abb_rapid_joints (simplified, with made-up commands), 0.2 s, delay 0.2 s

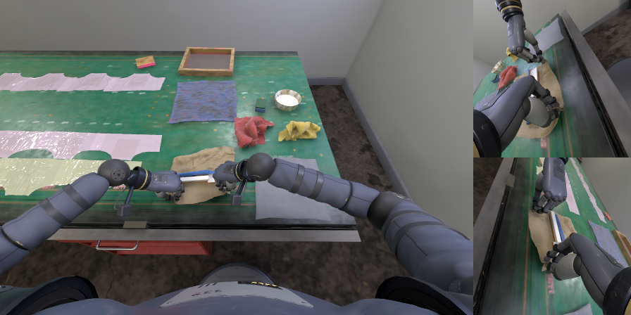R joints 40 25 -71 106 39 -59 11, 420 38 893, 0 0 -100, 47 88 0, 0, tips 17 42 122, 25 52 126, 5 40 122, -10 43 56, -22 41 51. L joints 11 55 -36 110 80 -55 -50, 392 208 877, 1 -4 -100, -24 97 -4, 0, tips 15 -31 123, 20 -45 124, 5 -42 123, -10 -43 56, -22 -42 51. Torso joints 804. Base. Head 0 55. Camera 122 0 1504, 57 0 -82, 0 -100 0
T_ROB_R: MoveAbsJ [39.8,25.5,-71.3,106.5,39.4,-58.9,10.7], v10, fine, tool0;
T_ROB_R: g_MoveTo 0.0;
T_ROB_R: Set_thumb [16.5,41.5,122.4];
T_ROB_R: Set_index [25.1,51.9,125.7];
T_ROB_R: Set_middle [5.2,39.6,121.6];
T_ROB_R: Set_ring [-9.8,43.4,55.7];
T_ROB_R: Set_little [-21.9,41.4,51.1];
T_ROB_L: MoveAbsJ [11.0,55.5,-35.7,109.9,79.9,-55.3,-50.3], v10, fine, tool0;
T_ROB_L: g_MoveTo 0.0;
T_ROB_L: Set_thumb [15.1,-31.1,123.2];
T_ROB_L: Set_index [20.2,-45.1,123.7];
T_ROB_L: Set_middle [5.2,-42.1,123.0];
T_ROB_L: Set_ring [-10.4,-43.1,55.7];
T_ROB_L: Set_little [-21.9,-41.6,51.1];
Set_torso [803.6];
Set_base [0.0,0.0,0.0];
Set_head [0.0,55.0];

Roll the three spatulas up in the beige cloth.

T_ROB_R: MoveAbsJ [41.0,25.1,-70.7,105.1,42.7,-59.5,9.6], v30, fine, tool0;
T_ROB_R: Set_thumb [17.3,56.1,115.9];
T_ROB_R: Set_index [21.2,40.7,120.9];
T_ROB_R: Set_middle [4.7,36.8,119.9];
T_ROB_R: Set_ring [-9.9,43.6,55.5];
T_ROB_R: Set_little [-21.6,41.4,51.1];
T_ROB_L: MoveAbsJ [13.8,55.1,-35.6,108.9,81.9,-58.8,-49.3], v60, fine, tool0;
T_ROB_L: Set_thumb [17.1,-48.3,118.1];
T_ROB_L: Set_index [19.6,-36.9,120.1];
T_ROB_L: Set_middle [5.1,-36.1,119.0];
T_ROB_L: Set_ring [-10.6,-42.8,55.6];
T_ROB_L: Set_little [-21.4,-41.5,51.3];
